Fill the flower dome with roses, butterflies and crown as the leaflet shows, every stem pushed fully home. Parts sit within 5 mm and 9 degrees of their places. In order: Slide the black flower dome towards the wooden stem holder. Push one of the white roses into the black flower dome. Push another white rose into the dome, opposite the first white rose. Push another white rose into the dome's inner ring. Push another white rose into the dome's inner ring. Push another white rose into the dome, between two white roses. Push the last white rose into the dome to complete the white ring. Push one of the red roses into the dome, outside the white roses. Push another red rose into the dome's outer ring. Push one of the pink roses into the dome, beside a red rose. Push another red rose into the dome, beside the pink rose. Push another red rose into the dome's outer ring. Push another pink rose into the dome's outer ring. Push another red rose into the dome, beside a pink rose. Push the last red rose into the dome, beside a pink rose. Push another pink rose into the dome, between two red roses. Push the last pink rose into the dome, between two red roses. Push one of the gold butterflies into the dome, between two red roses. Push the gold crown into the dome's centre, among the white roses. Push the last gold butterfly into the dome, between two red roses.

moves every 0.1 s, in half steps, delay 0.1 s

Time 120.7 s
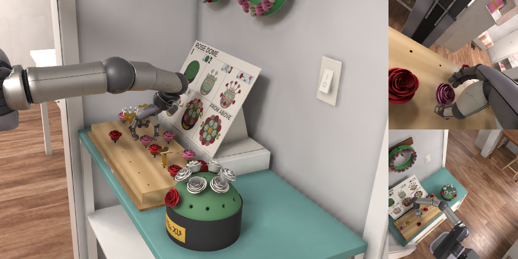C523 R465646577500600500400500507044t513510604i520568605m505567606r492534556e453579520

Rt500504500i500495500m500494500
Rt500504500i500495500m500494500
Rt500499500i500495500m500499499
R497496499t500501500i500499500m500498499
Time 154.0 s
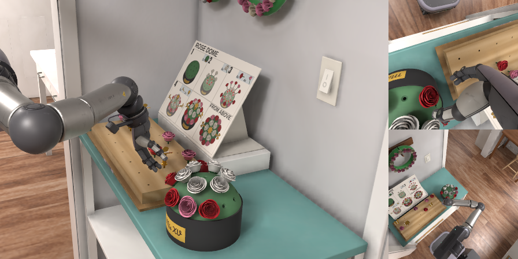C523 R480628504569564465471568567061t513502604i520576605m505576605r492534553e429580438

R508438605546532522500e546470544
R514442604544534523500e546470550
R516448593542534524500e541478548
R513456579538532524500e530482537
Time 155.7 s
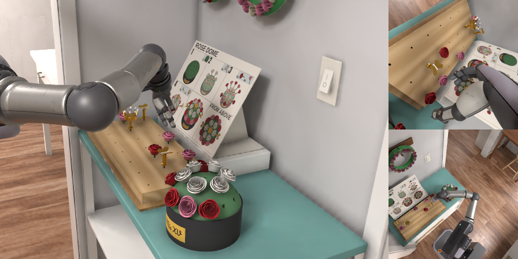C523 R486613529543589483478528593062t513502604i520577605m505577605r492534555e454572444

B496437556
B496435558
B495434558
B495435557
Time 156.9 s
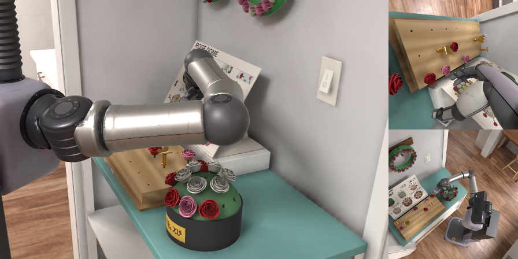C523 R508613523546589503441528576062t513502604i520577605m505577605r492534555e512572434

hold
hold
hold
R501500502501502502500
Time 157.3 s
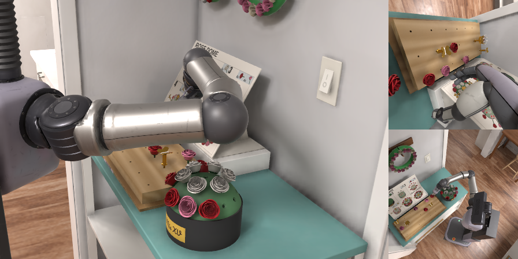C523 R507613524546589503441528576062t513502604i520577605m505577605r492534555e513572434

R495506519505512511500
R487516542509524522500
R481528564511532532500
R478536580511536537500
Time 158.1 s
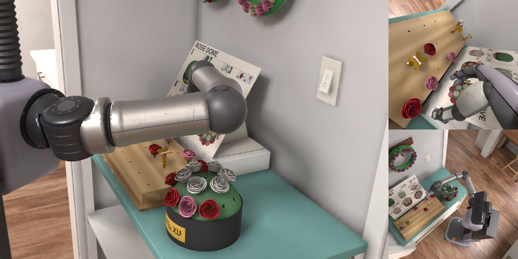C523 R502624544515599500465506593062t513502604i520577605m505577605r492534555e514573448

R487572548502528525500e497532540
R493566525502518514500e498532527
R495542509502508506500
R496518502
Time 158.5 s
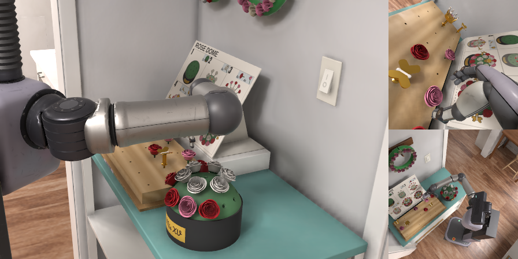C523 R500636552501600499480501598062t513502604i520577605m505577605r492534555e513578457

hold
R497500499
hold
R497502499t500505500i500495500m500496500
R496524502t500506500m500495500
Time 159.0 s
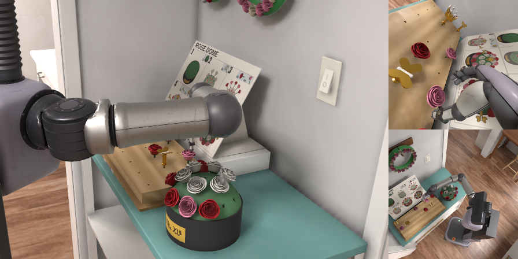C523 R500638552500600500481500598062t513502604i520577605m505577605r492534555e513579457

R496544502i500495500m500495500
R496546502498500501500t500505500i500495500m500495500
R496534502t500505500i500495500m500495500
Rt500505500i500495500m500495500
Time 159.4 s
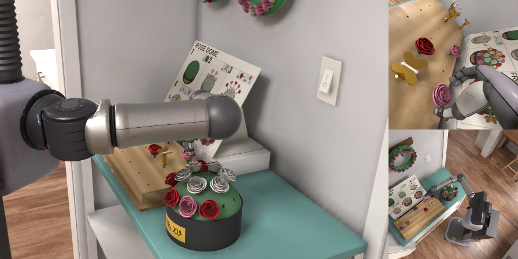C523 R500643552500600500481500598051t513507604i520571605m505572605r492534555e513581459

R497506499t500504500i500495500m500495500
Rt500504500i500495500m500495500
Rt500504500i500495500m500495500
Rt500499500i500495500m500495500
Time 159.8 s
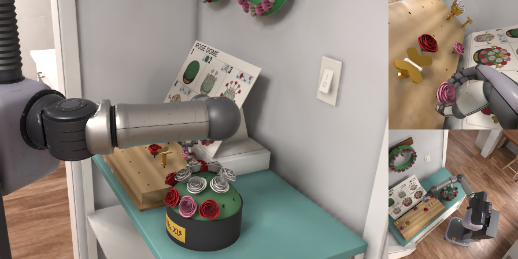C523 R500646552500600499481501598039t513513604i520564605m505565605r492534555e513582459

Rt500503500i500499500m500499500
Rt500509499i500498500m500498499r500500499
R497496499t501514498i499497499m500497498r500500497
R498486501t501512498i499496499
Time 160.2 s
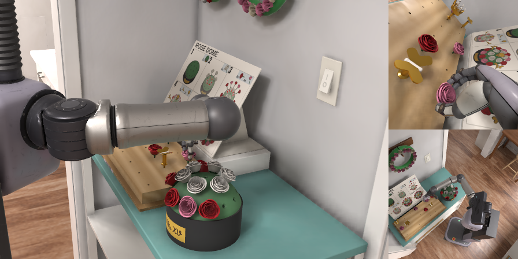C523 R499646552500600499481500598038t513512605i520562605m505563606r492534555e513582459

R498472501t501512498i499493499m500493499
R498450501t500511498r500500498
R498432501r500500498e502482488
R497420499r500500498
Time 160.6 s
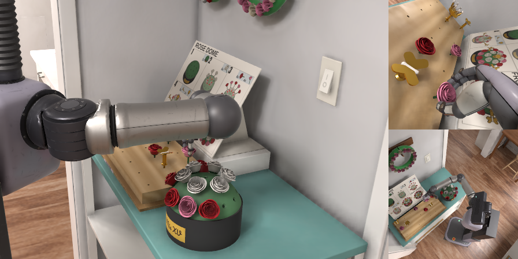C523 R500642553500600500481500598035t513515604i520563605m505563605r492534552e513580458

R497420499
R497444499t501512498r500500498
hold
hold
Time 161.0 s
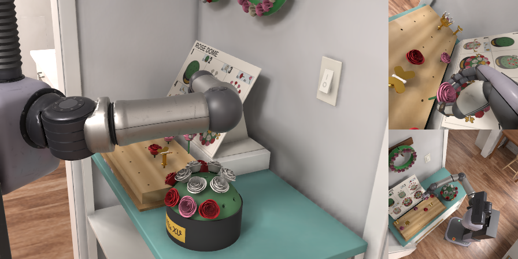C523 R500630552500600500481500598035t513514604i520562605m505563606r492534550e513576457

R498498501r500501499
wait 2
Rr500501499
R499482498501502502500
R506456493501508508500
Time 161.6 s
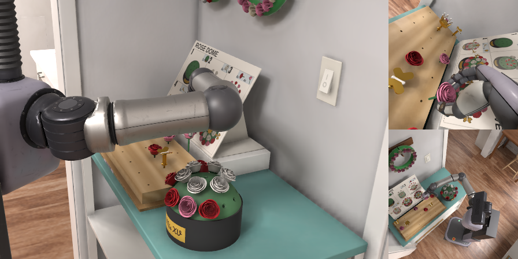C523 R500628552500600499481501598035t513514604i520562605m505563606r492535548e513576457

R526436472499516518500
R554436441495526530500
R583450412492534540500e507508417
R600470395489536543500e504520410
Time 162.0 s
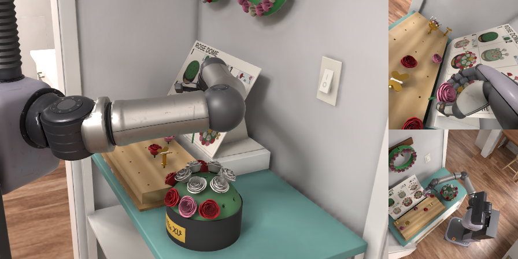C523 R506618546487599499492500600035t513514604i520562605m505563606r492536547e514574451

R606486388487534542500e499522418
R605498386484532541500
R604504384483530539500
R604508384482530540500
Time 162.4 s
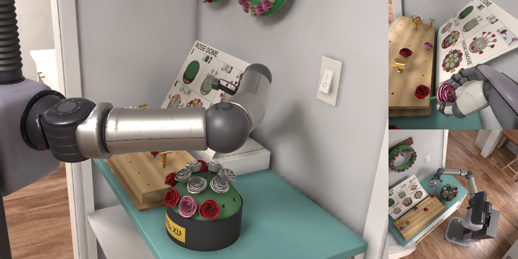C523 R524616525460592497513509599035t513514604i520562605m505563606r492536547e514577436

R603514383479530539500
R601518381475530540500
R590526382472528542500
R574536384469528545500
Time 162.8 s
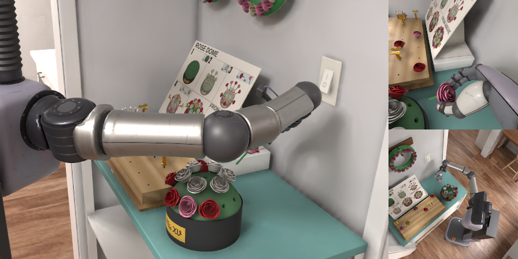C523 R542618504438578496527526593035t513514604i520562605m505563606r492536547e513579430

R537546405471524540500
R492552438477518529500
R469544467485510517500
R473524487
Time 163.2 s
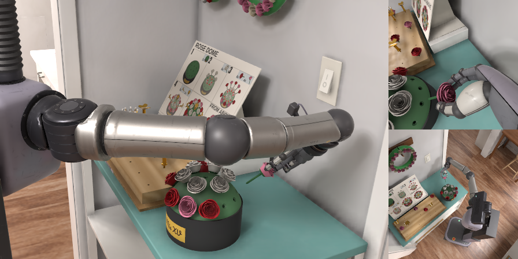C523 R547626488421561495531547583035t513514604i520562605m505563606r492536547e513581432

R486508497
R496500502498500501500
R498500501
hold
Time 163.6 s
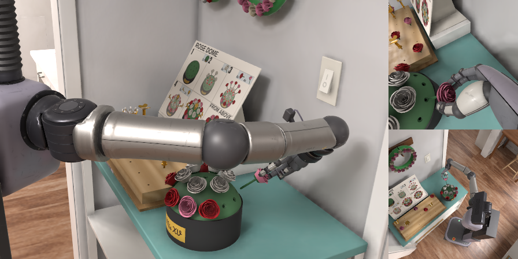C523 R545628487419559494531550581035t513514604i520562605m505563606r492536547e513582429

R496500500
R492502501
R487504501
R487506501
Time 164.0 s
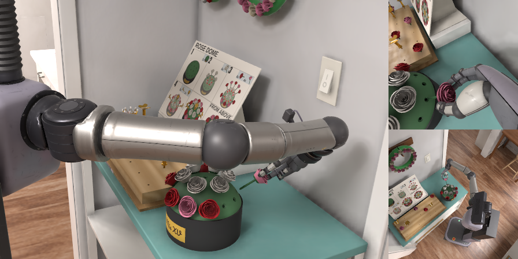C523 R545628487419559494530550581035t513514604i520562605m505563606r492536547e513582429

R487506499
R487506499
R485506500
R485506500
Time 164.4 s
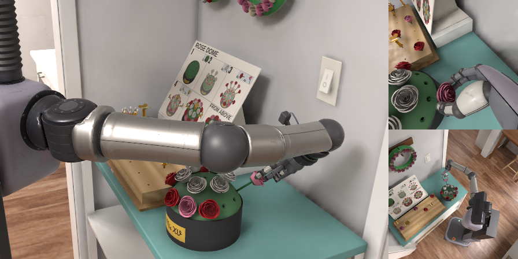C523 R542630487419559494530550581035t513514604i520562605m505563606r492536547e512582427

R487506499
R487506499
R487506501
R487506501
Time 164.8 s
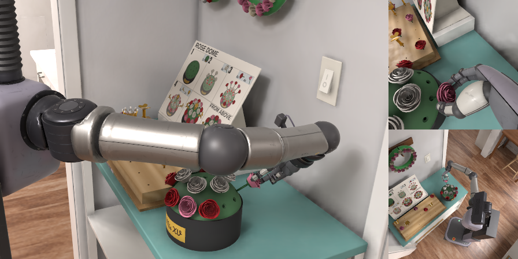C523 R541631487419559494530550581035t513514604i520562605m505563606r492536547e512583425

R487506499
R487506499
R487506499
R487506501
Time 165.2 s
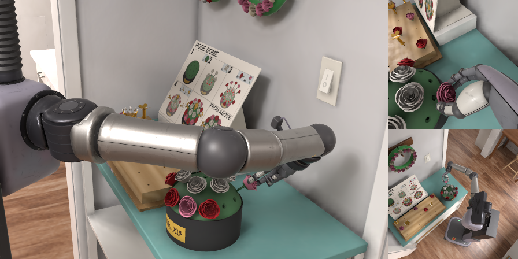C523 R538633487419559494530550581035t513514604i520562605m505563606r492536547e511583423

R487506501
R487508499
R487508499
R487506499
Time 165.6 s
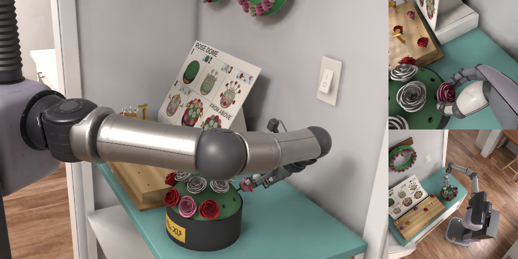C523 R536634487419559494530550581035t513514604i520562605m505563606r492536547e511583421

R487506501
R487506501
R487506499
R487506499
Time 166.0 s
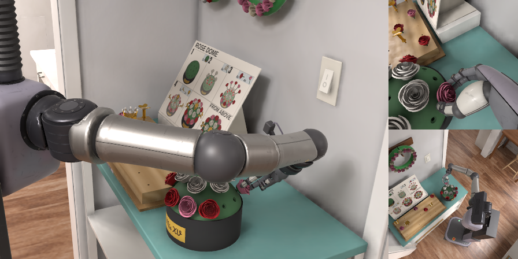C523 R534636487419559494530550581035t513514604i520562605m505563606r492536547e510584420

R489504500
hold
R498498501
hold
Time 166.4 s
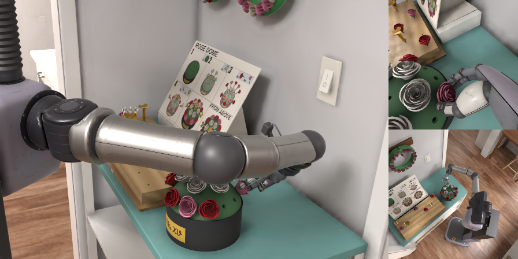C523 R534636486419559495531549581035t513514604i520562605m505562605r492536547e510584419

Rt499512498m501494498
hold
hold
hold
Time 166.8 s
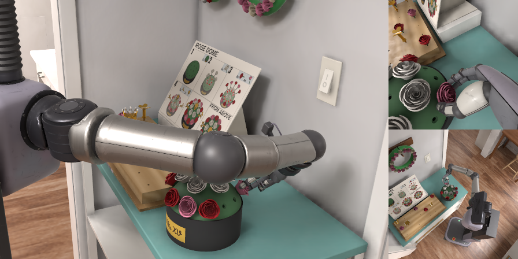C523 R534636486419559494530550581035t512514604i520562605m505563605r492536547e510584419

R496500502t501508499i500496499m500496499
Rt500502500i500499500m500499500
Rt500499500i500501500m500501500
R496500500t500498500i500503500m500503500
Rt500497500i500504500m500504500
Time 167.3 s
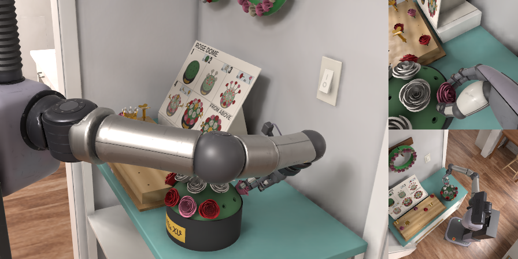C523 R534636487419559494530550581038t512513604i520563605m506563605r492536547e510584419

R500496500t500495500i500507500m500506500r500500501
R520480503t500490500i500512500m500511500r500499504
R541462509498502494500r500499504
R541448533494508479500r500499505
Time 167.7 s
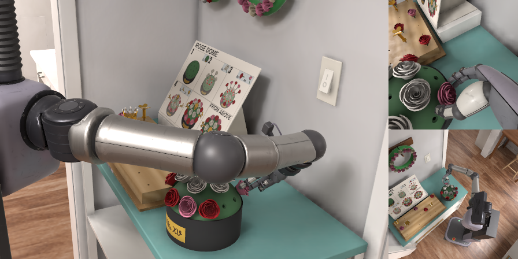C523 R535635486419559494530550581051t512507604i520571606m506571605r492535549e510584420

R520442559486514460500t501498500r500499504
R479446586483520448500r500499504
R440458606485524441500
R412472618487526441500
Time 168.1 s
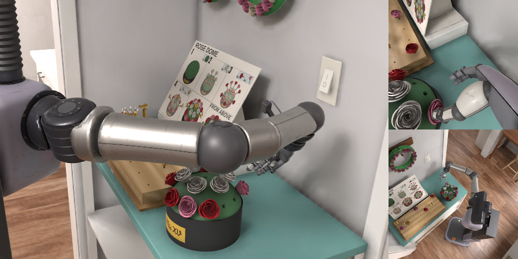C523 R540628493429570495542549576062t512502604i520577605m506576605r492534554e511580423

R400482620491528441500
R394494621494528442500e513470570
R392504617496530441500e513462601
R399524608498532442500e508466626
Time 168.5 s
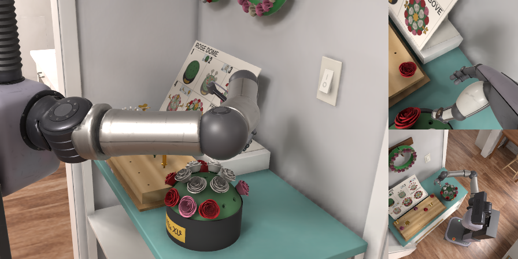C523 R526624514458591496569535563062t513502604i520577605m506577605r492534555e512575429

R411544594500530446500e498472639
R438562564502524458500e493496617
R466570533504516472500
R487550512
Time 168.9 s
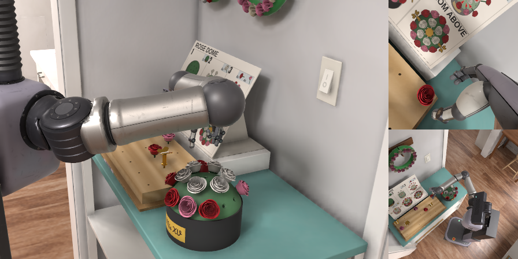C523 R509631534494600498588506547062t513502604i520577605m506577605r492534555e513570452

R496524502
hold
hold
hold
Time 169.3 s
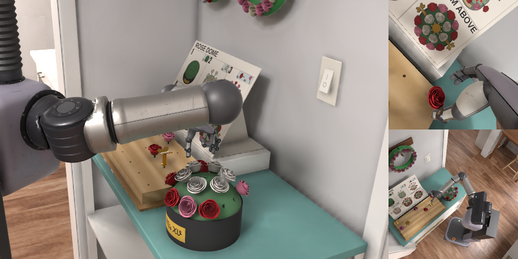C523 R508637536500600500590500544062t513502604i520577605m506577605r492534555e512572456

R497524499t500505500i500495500m500495500
R497546499499500498500
R497550499t500505500i500495500m500495500
R498534501t500505500i500495500m500495500
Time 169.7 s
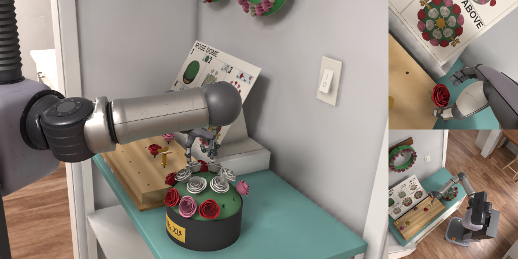C523 R508643536500600500590500544054t513506604i520572605m506572605r492534555e512574457

Rt500505500i500495500m500495500
R497506499t500504500i500495500m500495500
R497500499t500504500i500495500m500495500
Rt500504500i500495500m500495500
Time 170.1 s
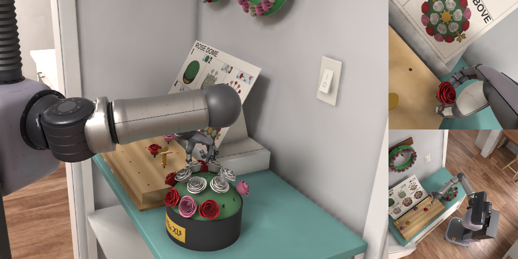C523 R508646535500600500590500544043t513511604i520567605m506567605r492534555e512575459

Rt500504500i500495500m500495500
Rt500504500i500495500m500497500
Rt499500500i500499500m500499500
R498496501t500505499i499498499m500498499r500500499
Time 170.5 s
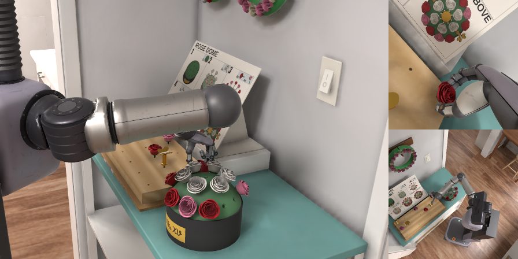C523 R508646535500600500590500544037t513512605i520562606m506563606r492534555e512575459

R498486501t501510498i499497499m500496498r500500498
R498472501t501513498i499495499m500494498r500500497
R497450499
R497432499i499494500m500493499r500500498
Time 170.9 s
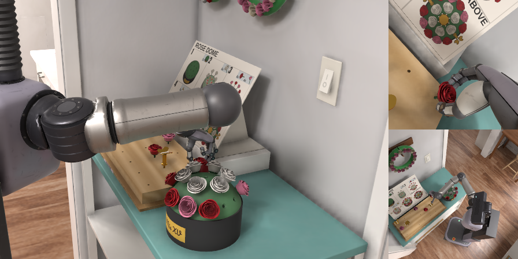C523 R508644536500600500590500544036t513514604i520562605m506563605r492534554e512574458

R497420499r500500498e499474481
R498422501i500494499r500500498
R498446501
R498472501r500500498
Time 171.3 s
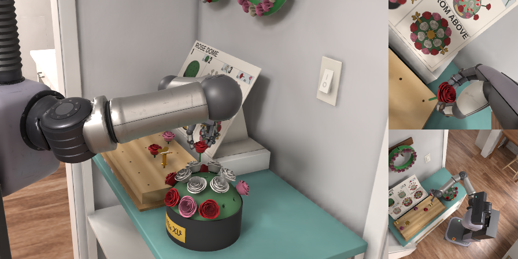C523 R508630535500600500590500544035t513514604i520561606m506562605r492534551e512570455

hold
hold
Ri499495499m499494498r500501498
R497494499
R497470499501500502500
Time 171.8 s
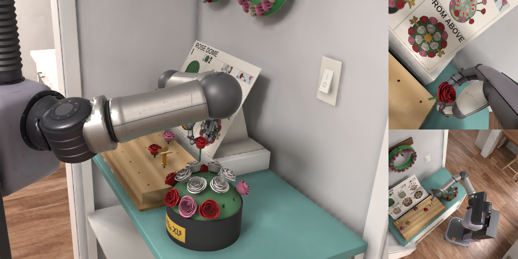C523 R508628536500600500590500544035t513514604i520561605m506562605r492534549e512568455

R500440496502500504500
R514412475505504513500r500501499
R532398450510508524500
R555406417514510533500
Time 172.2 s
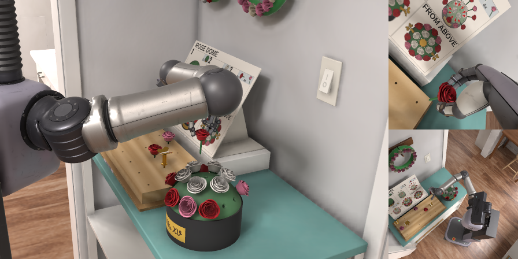C523 R509619534497600501590502543035t513514604i520561605m505562605r492535547e512566451

R569426394517510536500
R578454378516510539500
R580472373515512537500
R582490372513510538500
